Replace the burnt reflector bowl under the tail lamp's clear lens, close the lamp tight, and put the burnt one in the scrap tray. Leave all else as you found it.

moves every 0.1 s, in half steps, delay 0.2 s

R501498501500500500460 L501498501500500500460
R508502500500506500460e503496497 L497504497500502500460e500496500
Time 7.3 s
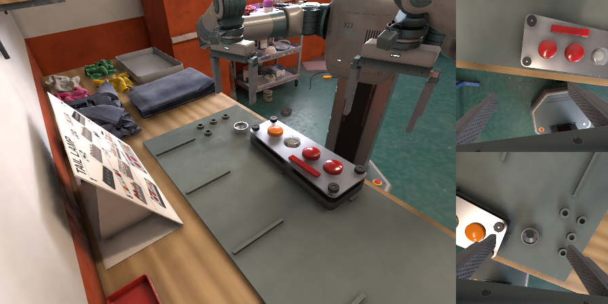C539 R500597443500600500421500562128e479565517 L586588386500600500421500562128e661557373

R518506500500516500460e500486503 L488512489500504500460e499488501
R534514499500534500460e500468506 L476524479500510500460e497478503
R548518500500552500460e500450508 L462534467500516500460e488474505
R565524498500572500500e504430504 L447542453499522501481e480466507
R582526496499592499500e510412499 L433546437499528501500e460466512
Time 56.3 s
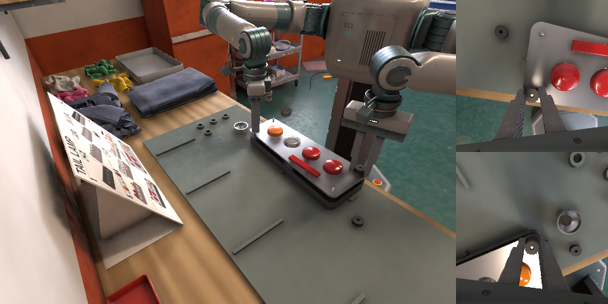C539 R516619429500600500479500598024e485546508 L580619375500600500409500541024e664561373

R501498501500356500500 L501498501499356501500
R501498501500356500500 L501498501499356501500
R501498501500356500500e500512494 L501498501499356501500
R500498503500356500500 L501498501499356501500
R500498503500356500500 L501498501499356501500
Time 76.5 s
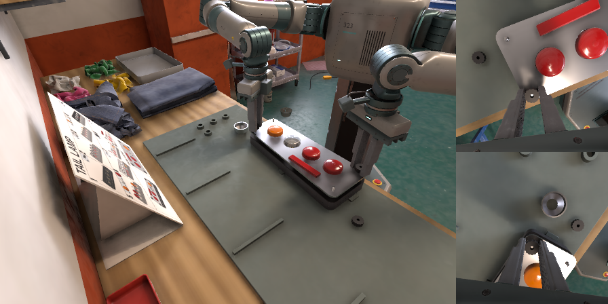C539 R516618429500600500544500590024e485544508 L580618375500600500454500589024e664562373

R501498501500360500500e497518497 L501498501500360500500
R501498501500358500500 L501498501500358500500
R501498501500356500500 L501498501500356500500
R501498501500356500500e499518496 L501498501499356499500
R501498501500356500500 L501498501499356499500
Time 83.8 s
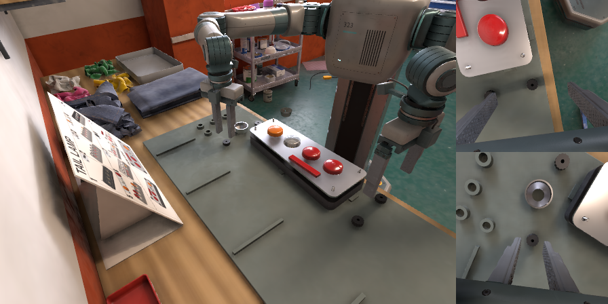C539 R491619428500600500582500443040e481557513 L590613363500600500589500545128e674556373

R480456534 L430474571500626500500
R480472531 L416482586500630500500
R486486523 L409488593500636500500
R491492514 L406492595500638500500
L406496595500640500500
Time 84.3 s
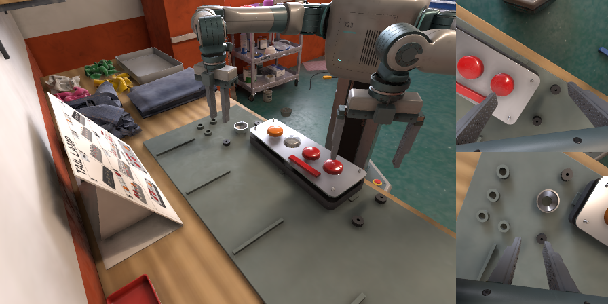C539 R487610434500600500582500443040e479553518 L575608377500600500590500456128e659553374

L407500597500642500500
L408504596501642501500
L411506593501640501500
L419508583501636501500e406504539
L431510573500632503500
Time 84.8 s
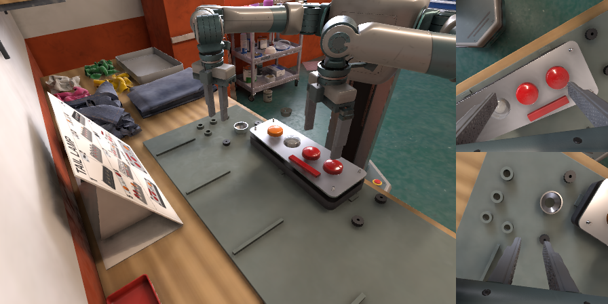C539 R486610434500600500582500443040e479553519 L554608397501600500507500400128e636554380

R504498502 L444510558500626503500
L461506543501622501500
L474504528500598500500
L488502514500562500500
hold
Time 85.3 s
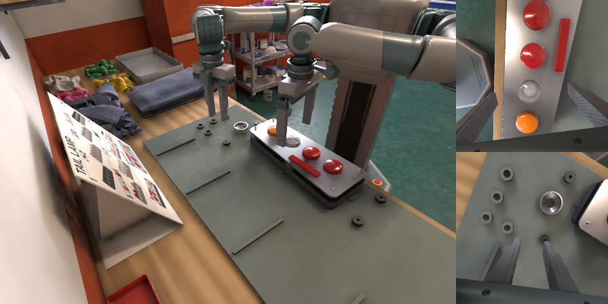C539 R486610434500600500582500443040e479553519 L542610408500600500425500434128e623555386

L501498501501510501500
hold
hold
hold
hold
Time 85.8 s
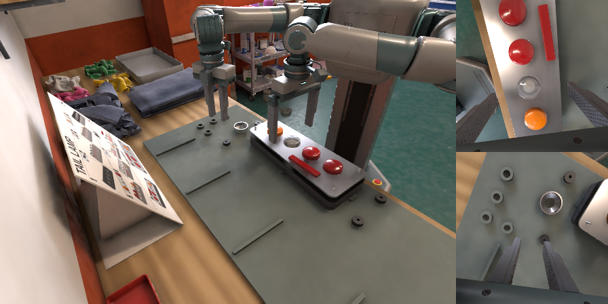C539 R486610434500600500582500443040e479553519 L541610409500600500417500444128e622555386

hold
L504498499
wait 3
L503514500
L503530500
L504548502
L504552502
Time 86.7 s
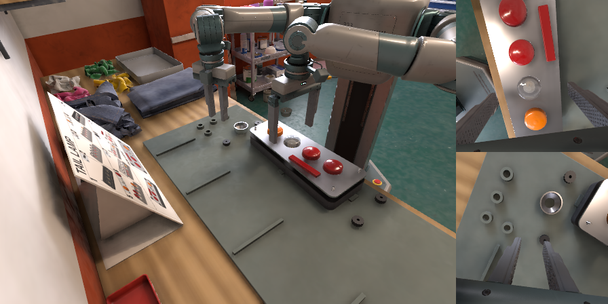C539 R486610434500600500582500443040e479553519 L541612409500600500417500444128e623557386

L504546502
L503532500
L501520501
L501514501
L503508500
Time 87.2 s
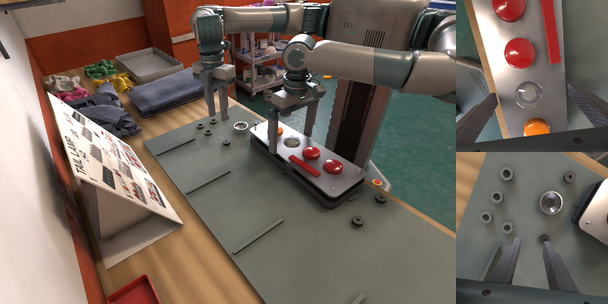C539 R486610434500600500582500443040e479553519 L541621409500600500417500444128e623562385

L503504500
hold
hold
hold
R503496500500500500528 L503498500500500500460
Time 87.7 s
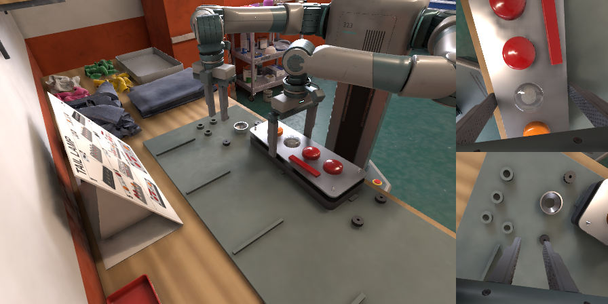C539 R486610434500600500582500443040e479553519 L541623409500600500417500444128e623563385

L503498500500500500460
L503498500500500500460
L503498500499500501490
R503498500 L503494500499500501490
L503490500500500500490
L501484501
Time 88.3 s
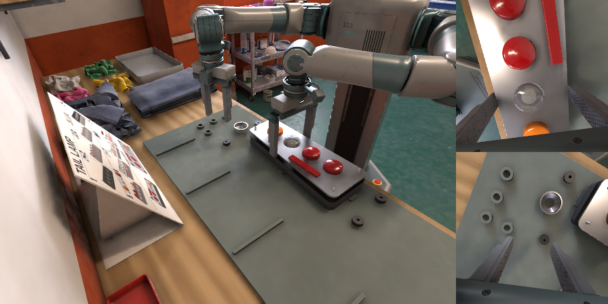C539 R486610434501600500582499443068e479553519 L541623409500600500417500444122e623563385

R504498502 L501480501
L501478501
L503478500
L503472500
L503462500
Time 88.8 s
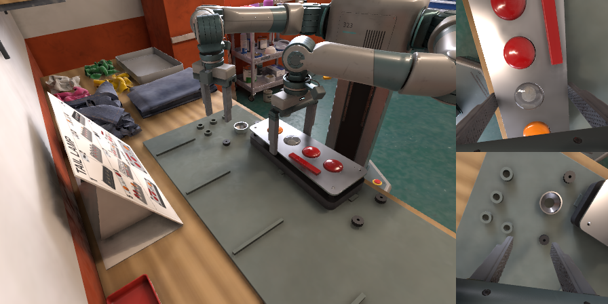C539 R486610434500600500582500443068e479553519 L541620409500600500417500444122e623561385

L509456492497500500500
L520460477
R509498498501506501500 L535468455
R520498493501516501500 L549478435
R538496482500528500500e510490475 L563484417
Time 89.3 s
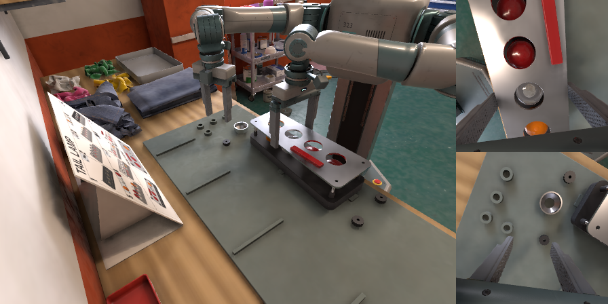C539 R486610434501600500582499442068e479553519 L543613407500600499417500444122e625557384

R557496476500542500500 L573488402
R574496469499558501500 L578490395
R591496461500576500500 L581492392
R602498455500594500500e530480435 L579496394
R607498452500606500500e535474434 L576498397
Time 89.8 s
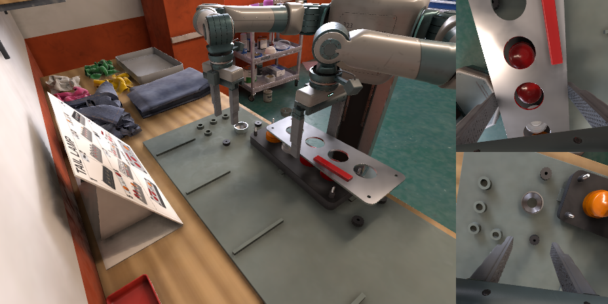C539 R496610430500600500562500422068e482551512 L557610388500600500417500445122e642557377

R610498452500614500500e539474430 L573498399
R609500453500618500500e544478426 L570500405
R609500453499618499500 L566500412
R607502455500612500500 L560502420
R603502456499604499500 L552502432
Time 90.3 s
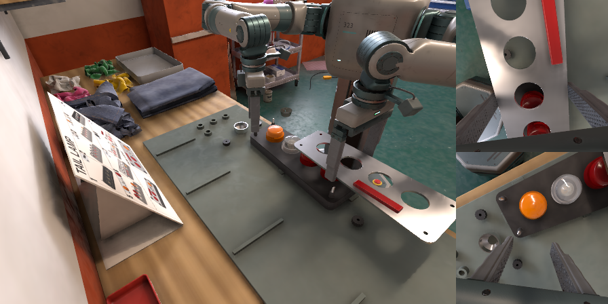C539 R519610420500600500487500401068e490546498 L573611366500600500417500445122e658558374

R593502463499588499500 L538500450
R577502469499570499500e541490450 L526500466
R557502476500552500500 L514498482
R538502485500536500500 L507498493
R523500493500522500500 L504496499
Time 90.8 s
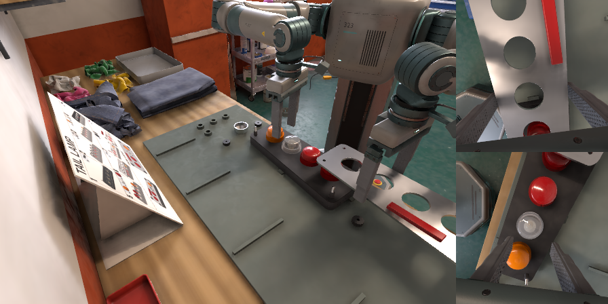C539 R539611411500600500428500431068e500543486 L582611353500600500417500444122e664558373

hold
R504498502499504499500
hold
hold
hold
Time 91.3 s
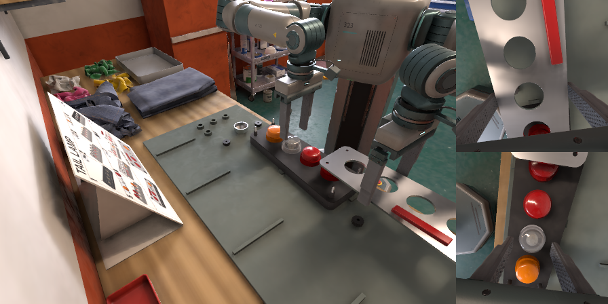C539 R543611409500600500419500441068e501542484 L583612353500600500417500444122e664558373

hold
R498498504 L498496504
L497496505
hold
R498498504
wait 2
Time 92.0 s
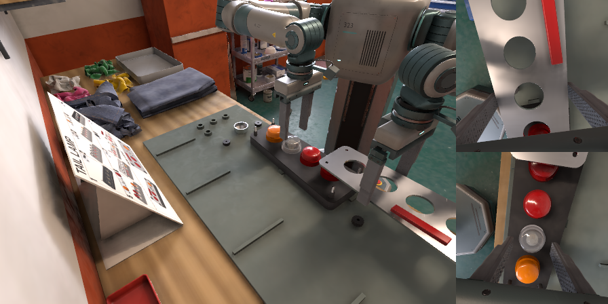C539 R543611409500600500419500441068e501543484 L582611353500600500417500444122e664558373

R500500503
R498514504
R498530504
R498542504
R498540504
R498528504
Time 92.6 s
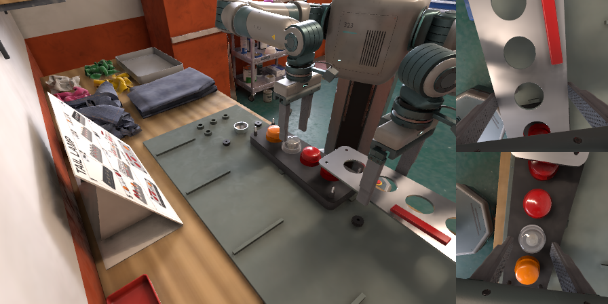C539 R543614410500600500419500441068e500545484 L582611353500600500417500444122e664558373

R500514503
hold
R500500503
hold
hold
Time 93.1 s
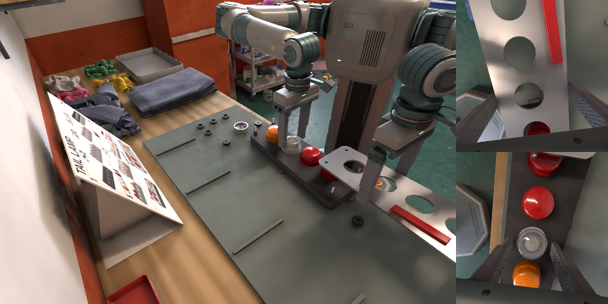C539 R542619410500600500419500441068e500548484 L582611353500600500417500444122e664558373

R500498503500500500477
hold
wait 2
R500496503
R500490503
R500480503
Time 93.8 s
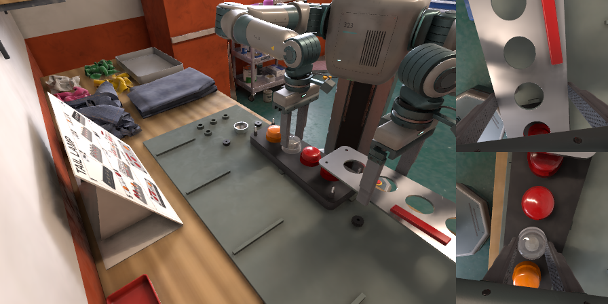C539 R542619410500600500419500441048e500548484 L582612353500600500417500444122e664558373

R501472504
R501462504
R500450503e509474498
R492448497e510472496
R478456485
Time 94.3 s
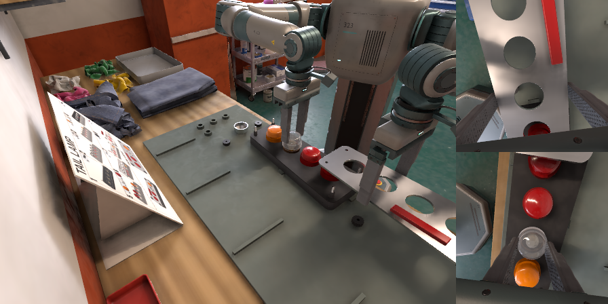C539 R542613410500600500419500441048e500544484 L582612353500600500417500444122e664558373

R461472471
R440484454
R422498441
R412512431
R413526433e532530458
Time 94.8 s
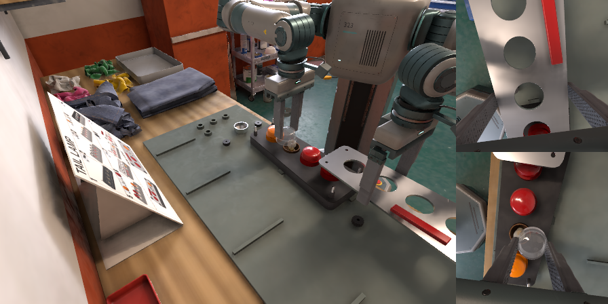C539 R533607402501600501419501441048e503543482 L582612353500600500417500444122e664558373

R421542439e533534459
R437550454 L500496503500500500500
R458554471
R477554486
R490552495
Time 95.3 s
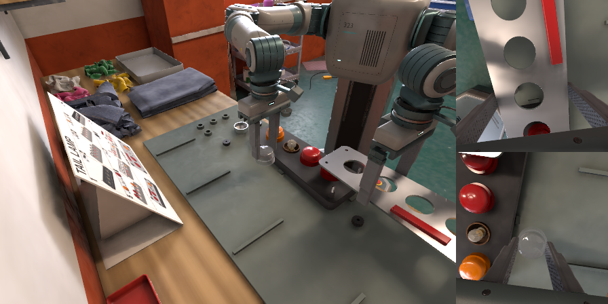C539 R518616390501600501419501441048e509550475 L582612353500600500417500444122e664558373

R497544500
R500536503
R501526504
R501516504
R500508503
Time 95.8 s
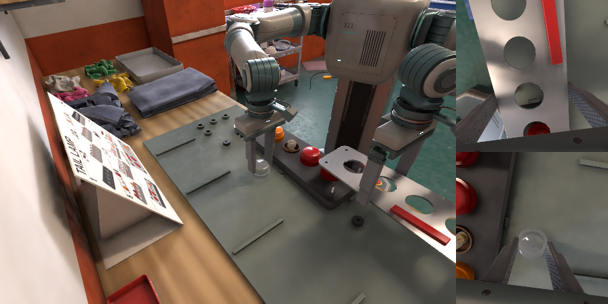C539 R517626389500600500419500441048e508555474 L582612353500600500417500444122e664558373

hold
hold
hold
R500498506500500500520
hold
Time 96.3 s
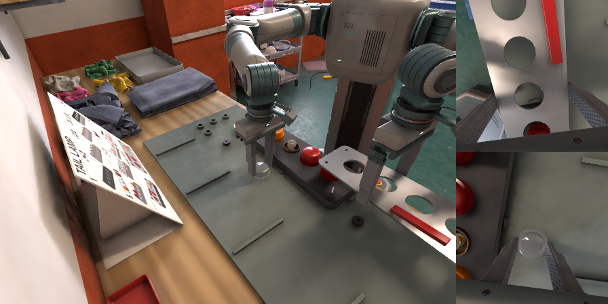C539 R517627389500600500419500441048e508556474 L582612353500600500417500444122e664558373

hold
R500498503
R500496503
R500488503
R500478503
R500466503
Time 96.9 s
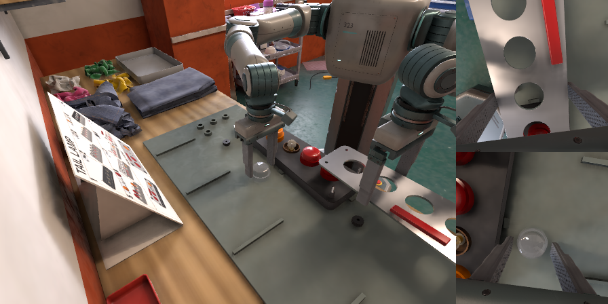C539 R517627389500600500419500441068e508556474 L582612353500600500417500444122e664558373

R503458503
R508450509e506472500
R518448517
R536450535
R555456550
